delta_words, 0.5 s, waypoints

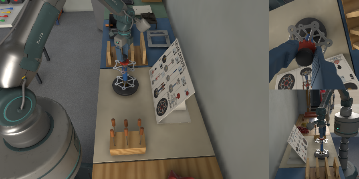R -50 701 861, -2 100 3, 56 -2 83, 32. Base. Camera 944, 0 75 66, 100 -1 0

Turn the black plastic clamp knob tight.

R right 4 down 1 near 5 tipnear 1 cw 6 close 32 B500500500
